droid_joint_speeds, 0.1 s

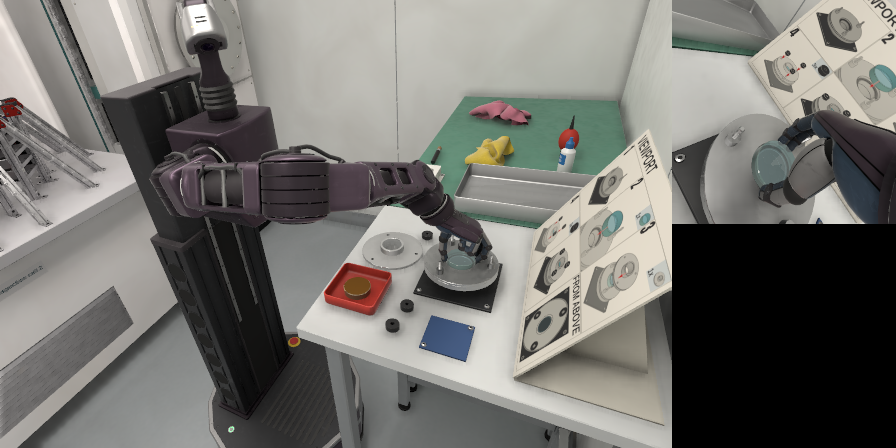R joints 106 16 -116 99 -116 51 -104, 534 53 923, 0 0 -100, 93 38 0, 50, tips 13 8 105, 20 70 105, 5 70 105, -9 36 47, -18 35 43. Torso joints 615. Base. Camera 647 -600 1432, -43 72 -54, 88 46 -10

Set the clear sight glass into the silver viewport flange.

[0.00, 0.00, 0.00, 0.00, 0.00, 0.00, 0.00, 0.33, -0.001, -0.025, -0.001, 0.000, 0.021, -0.001, 0.000, 0.021, 0.000, 0.000, 0.000, 0.000, 0.000, 0.000, 0.000, 0.000, 0.000, 0.000, 0.00]
